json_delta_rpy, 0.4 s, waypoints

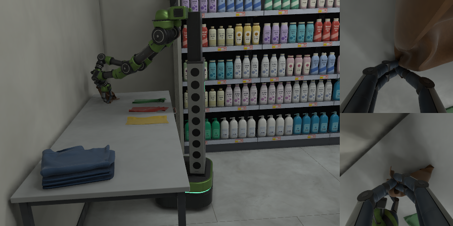R 729 -154 930, 0 0 -100, -34 -94 0, 0, tips 0 -8 144, 12 2 146, -12 3 146. L 634 -65 818, 0 1 -100, -60 -80 0, 0, tips 0 7 144, 12 -3 146, -12 -4 147. Base. Camera -285 2260 1452, 16 -94 -30, -99 -15 -4

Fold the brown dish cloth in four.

{"right": {"position": {"x": -3.5, "y": 2.5, "z": -0.5}, "thumb": {"thumb_x": 0.0, "thumb_y": 26.7, "thumb_z": -16.6}, "index": {"index_x": 0.0, "index_y": -23.1, "index_z": -13.5}, "middle": {"middle_x": 0.0, "middle_y": -20.2, "middle_z": -11.5}}, "left": {"position": {"x": -11.9, "y": 1.7, "z": 25.6}, "rotation": {"roll": -0.6, "pitch": -0.3, "yaw": 2.1}, "thumb": {"thumb_x": 0.0, "thumb_y": -26.9, "thumb_z": -16.7}, "index": {"index_x": 0.0, "index_y": 20.4, "index_z": -12.0}, "middle": {"middle_x": 0.0, "middle_y": 23.1, "middle_z": -13.2}}, "base": {"forward": 0.1, "left": -0.1, "turn_left": 0.0}}
